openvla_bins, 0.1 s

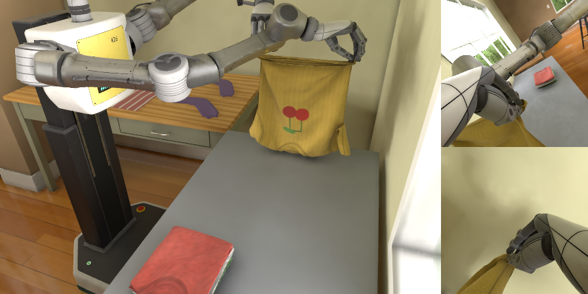R 382 -261 969, 61 68 40, 79 -51 -34, 0, tips 18 46 133, 25 59 135, 6 58 135, -11 54 131. L 120 -317 1084, 1 97 23, 15 -23 96, 0, tips 18 -48 132, 25 -61 135, 7 -59 134, -11 -56 132. Base. Camera 700, -5 -85 -53

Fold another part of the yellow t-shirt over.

123 136 128 128 128 130 0 128 128 128 128 128 128 128 128 128 128 128 128 123 136 128 129 128 128 0 128 128 128 128 128 128 128 128 128 128 128 128 128 128 128
